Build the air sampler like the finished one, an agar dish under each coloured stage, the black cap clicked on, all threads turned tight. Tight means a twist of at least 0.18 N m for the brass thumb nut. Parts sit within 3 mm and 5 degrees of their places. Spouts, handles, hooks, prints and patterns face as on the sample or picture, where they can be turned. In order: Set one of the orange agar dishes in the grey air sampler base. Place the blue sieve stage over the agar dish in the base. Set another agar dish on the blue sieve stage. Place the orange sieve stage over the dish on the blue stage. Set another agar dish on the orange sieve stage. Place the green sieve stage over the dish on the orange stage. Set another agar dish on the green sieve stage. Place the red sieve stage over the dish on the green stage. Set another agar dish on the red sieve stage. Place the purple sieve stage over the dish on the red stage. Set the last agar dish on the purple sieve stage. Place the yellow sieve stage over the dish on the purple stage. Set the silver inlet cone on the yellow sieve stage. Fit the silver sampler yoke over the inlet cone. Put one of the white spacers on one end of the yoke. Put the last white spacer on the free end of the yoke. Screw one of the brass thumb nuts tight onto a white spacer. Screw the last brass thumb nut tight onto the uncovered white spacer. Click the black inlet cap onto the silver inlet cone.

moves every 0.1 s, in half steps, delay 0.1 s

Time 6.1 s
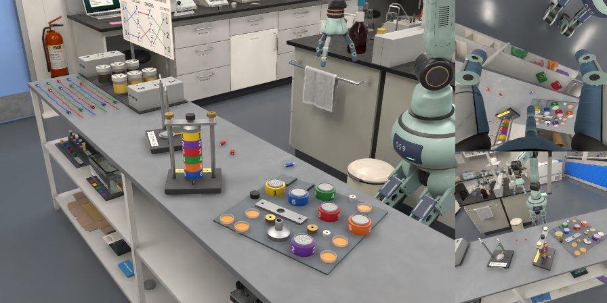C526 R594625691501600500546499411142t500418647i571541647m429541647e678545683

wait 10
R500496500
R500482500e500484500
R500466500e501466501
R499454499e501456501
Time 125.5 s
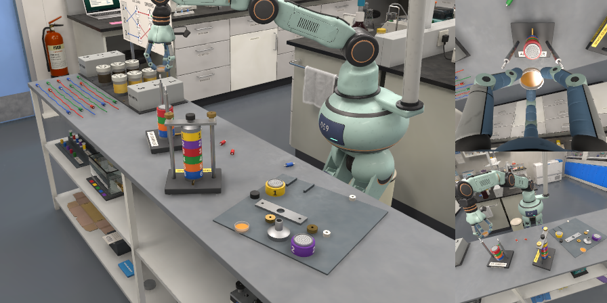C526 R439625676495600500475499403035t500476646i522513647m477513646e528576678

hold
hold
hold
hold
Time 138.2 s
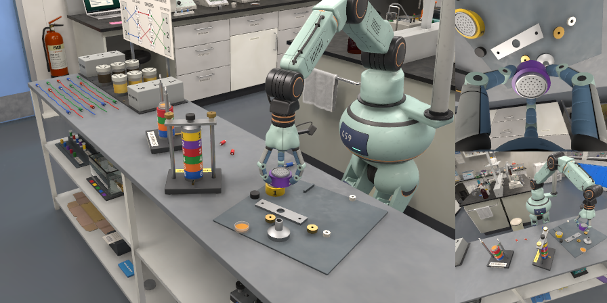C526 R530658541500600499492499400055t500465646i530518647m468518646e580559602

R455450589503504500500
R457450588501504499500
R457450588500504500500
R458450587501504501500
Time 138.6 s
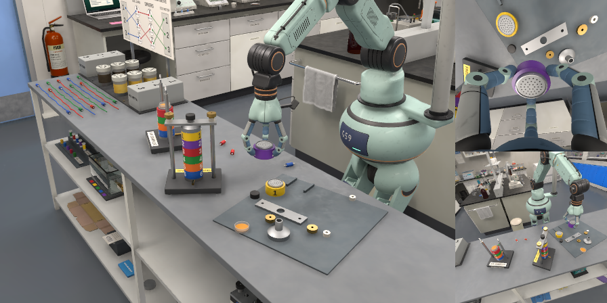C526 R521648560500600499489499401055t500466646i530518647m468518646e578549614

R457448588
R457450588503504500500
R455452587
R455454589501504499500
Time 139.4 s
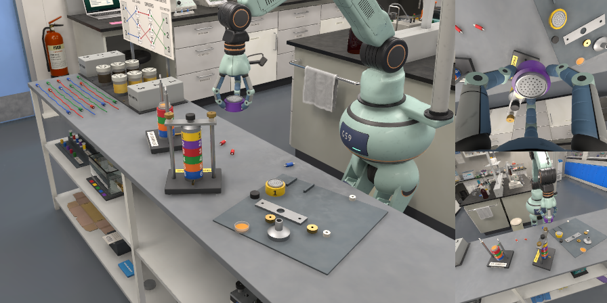C526 R500629599500600500483500401055t500466646i530518647m468518646e575541634

R435482587501504499500
R434488586503504500500
R431494583501504501500
R430496585501504501500
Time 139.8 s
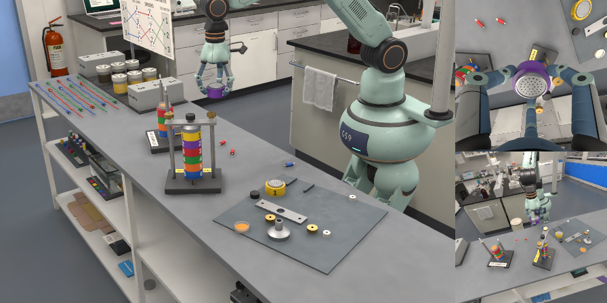C526 R485626618501600500480500402055t500466646i530518647m468518646e567546640

R430498585501504501500
R430498582
R428500583500504500500
R430500582500504500500
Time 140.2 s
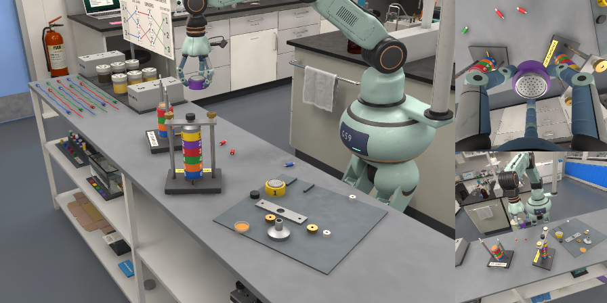C526 R470625636501600500478500403055t500466646i530518647m468518646e555558648

R436500575
R443498564500502503500
R457496550500502506500
R469498537502502510500
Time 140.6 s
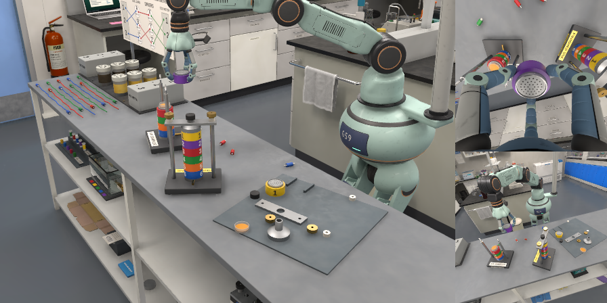C526 R458625651500600499476499403055t500466646i530518647m468518646e544577655

R482496519
R495496506
hold
hold
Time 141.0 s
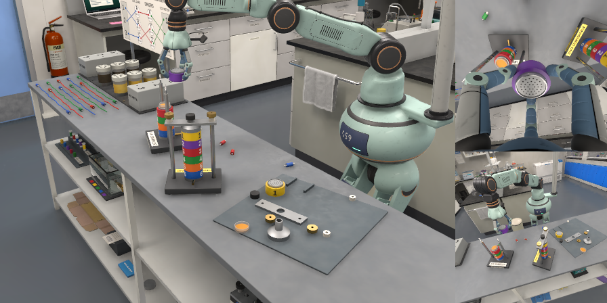C526 R455625653496600500476499403055t500466646i530518647m468518646e543579656

R500498500499500501500
B501497500
B502490500
B503483500
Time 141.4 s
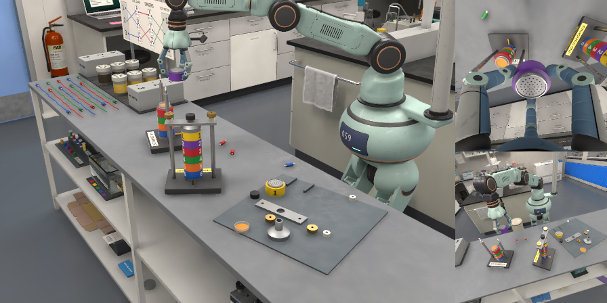C526 R455625654496600500476499403055t500466646i530518647m468518646e542577657

B504476500
B505471500
B505469500
R500500500 B505469500
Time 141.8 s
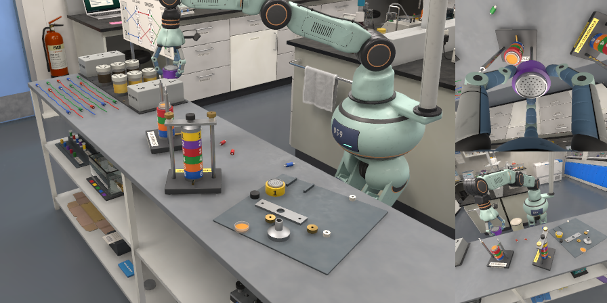C526 R448625663496600500476499403055t500466646i530518647m468518646e537577664

B505469500
B505473500
B504479500
B503486500
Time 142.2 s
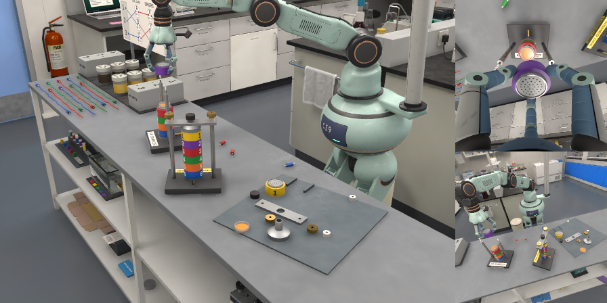C526 R439625674496600499476498403055t500466646i530518647m468518646e528577676

B501493500
Rt500510497i485493495m514491495
hold
hold
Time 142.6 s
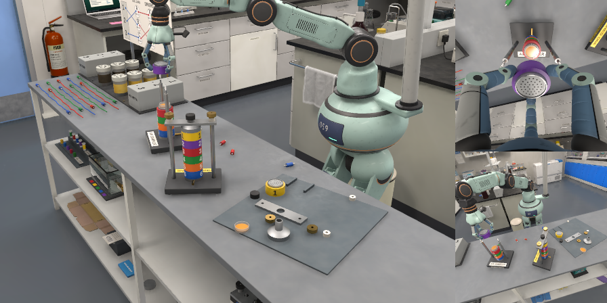C526 R439625675496600500476499403055t500465646i530518647m468518646e527577678

hold
hold
hold
hold
R500514500501500499500i487492495m515492495
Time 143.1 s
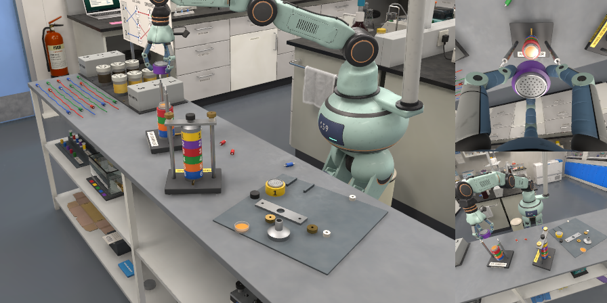C526 R439625675496600500476499403055t500465646i530518646m468518646e527577678

R500532500501500496500
R500556500500498494500
R500572500500498494500
R501578501500498497500
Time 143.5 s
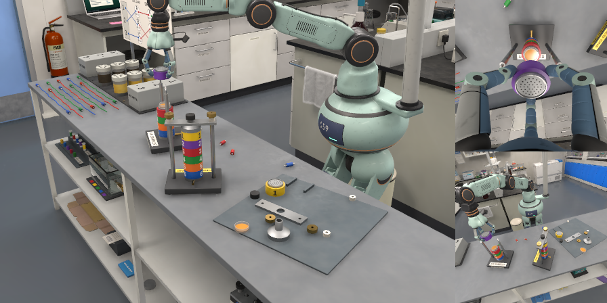C526 R439634675499600500476500403055t500465646i530518646m468518646e526581678

R501576501
R501560501500498500500
R500542500
R500518500
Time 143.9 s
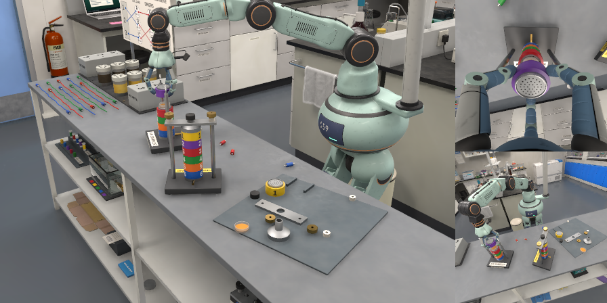C526 R439649675500600500478500403055t500465646i530518646m468518646e525581677

R500504500
hold
hold
R500512500500502500500
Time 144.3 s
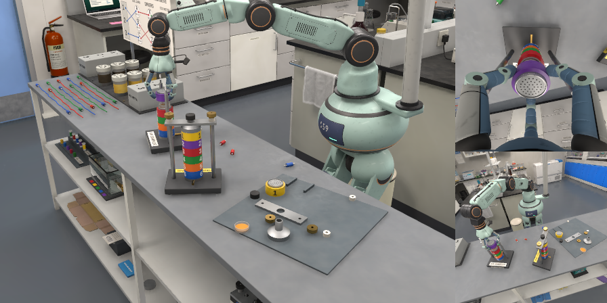C526 R439651675500600500478500402055t500465646i530518646m468518646e525581677

R500526500
R499528501
R500524500
R500518500
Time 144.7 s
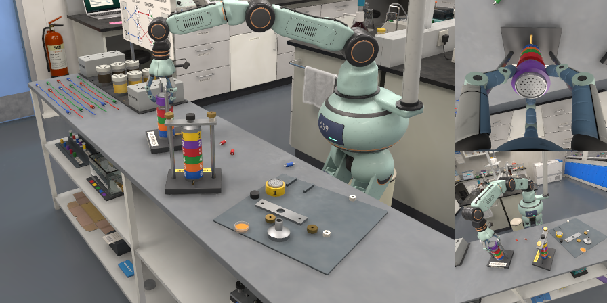C526 R439656676500600500477500403055t500465646i530518646m468518646e525583677

R500514500
R500512500
R500510500
hold
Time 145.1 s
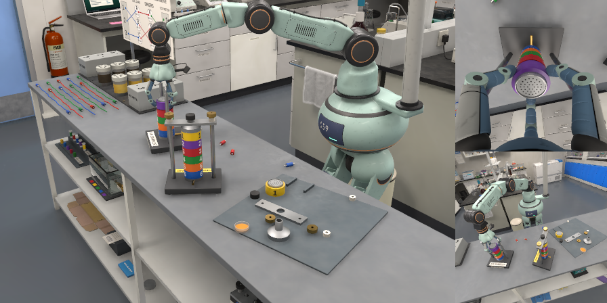C526 R439659675500600500477500403055t500465646i530518646m468518646e524584677

hold
Rt500508498i490494497m511495497
Rt500503499i496498499m504498499
Rt500499500i501501500m499500500
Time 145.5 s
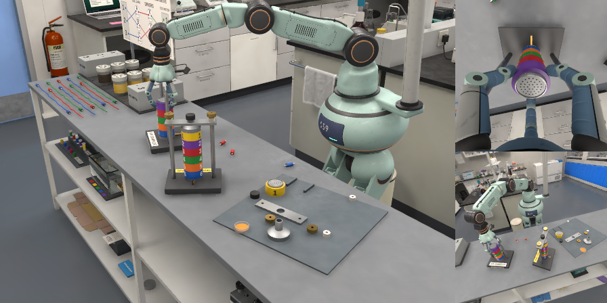C526 R439659675500600500477500403057t500464646i531518646m467519646e525584677

Rt500497500i502502500m497501500
Rt500495500i504502500m496502500
Rt500494500i505503500m496503500
Rt500496500i504502500m498502500
Ri502501500
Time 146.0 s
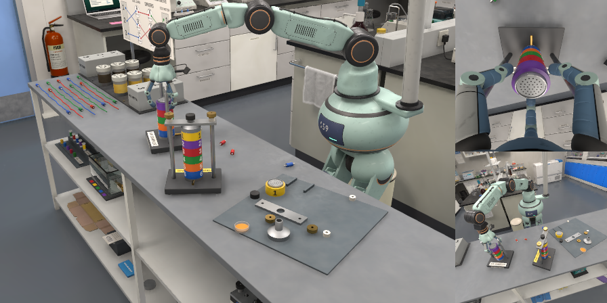C526 R439659675500600500477500403068t500458646i536521646m464521646e524584677

Rt500498500i502501500m498501500
R500496500i502501500
R500492500
R501482501
R501474499
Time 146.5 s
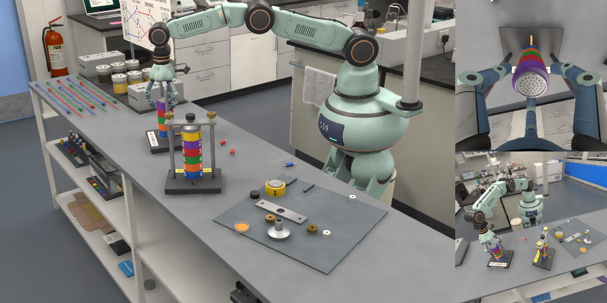C526 R439659675500600500477500403071t500457646i537522646m462522646e525584677

R504474493
R508478486
R513478471
R521474454
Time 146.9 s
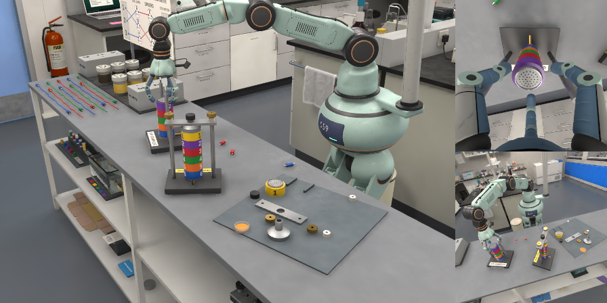C526 R440653673500600500477500403071t500457646i538522646m462522646e526579676

R531470434
R537464419t500505500i496498500m505497500
R540464412m509495500
R542464411i496497500m504498500
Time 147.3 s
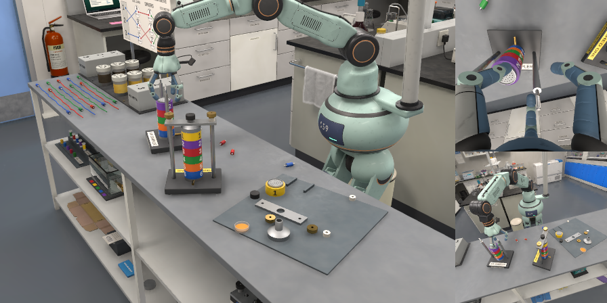C526 R447646658500600500477500403067t500459646i536521646m464521646e533568668

R545464408t500505500i496497500m504498500
R543464406i496497500m503498500
R542466408t500504500i496498500
R542466408i496498499m504498499
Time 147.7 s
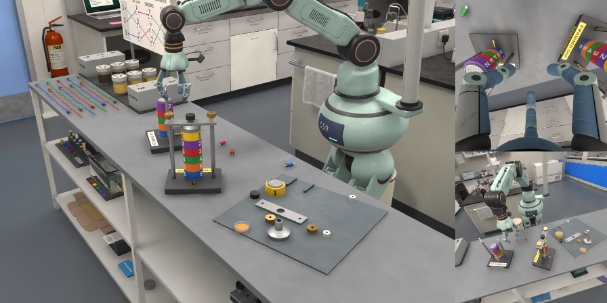C526 R456638638500600500477500403056t500464646i532518646m469518646e540560659

R543464409t500499500i499500500m500500501
R542466411t500504499i495497499m505497499
R542470405t500501500i500500501m499500500
R540476404
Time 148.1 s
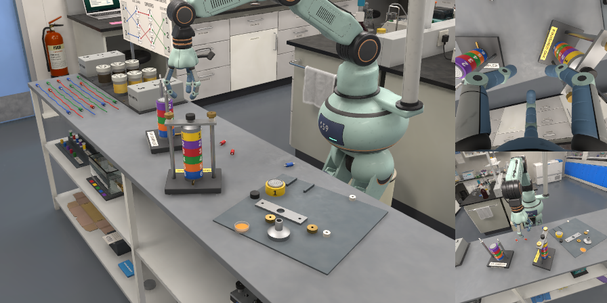C526 R466630618500600501477501403049t500467646i528516646m473516646e545557650

R533486402
R529496398497502500500
R524502397
R523504399500500500500
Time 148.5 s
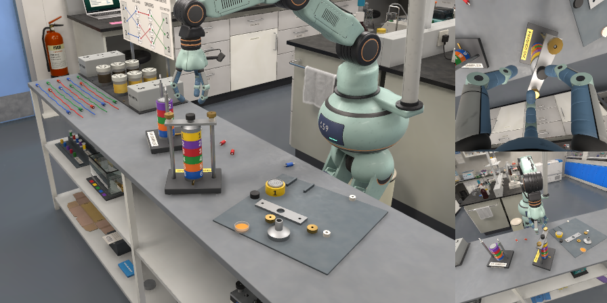C526 R473628596500600500476500403051t500467646i529517647m471517646e547563639

R524520400
R523536407
R517550423
R512558440
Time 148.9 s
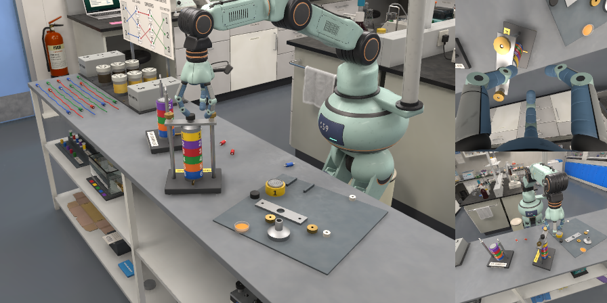C526 R478633575500600501476501403051t500467646i529517647m471517646e546579627

R505550459497500500500
R502536474496500502500
R501518487
R500504497
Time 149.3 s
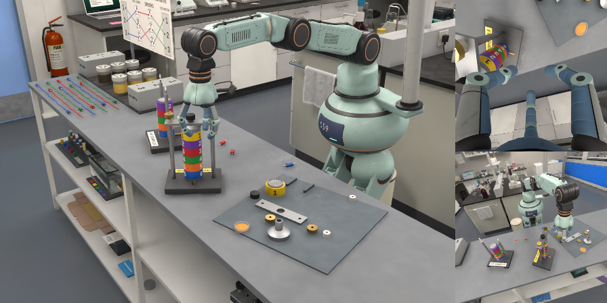C526 R479643567499600499476499403051t500467646i529517647m471517646e546586623

hold
hold
hold
B500503500
B499508500
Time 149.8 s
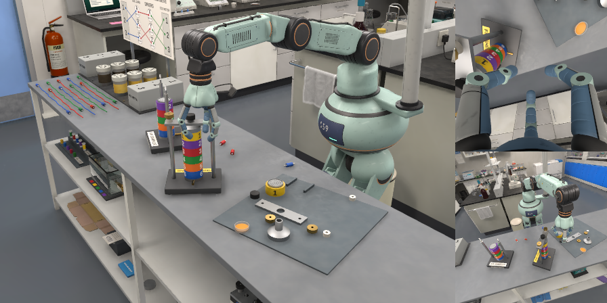C526 R479643567499600499476499403051t500467646i529517647m471517646e546586623

B498514500
B497520500
B496524500
B496528500
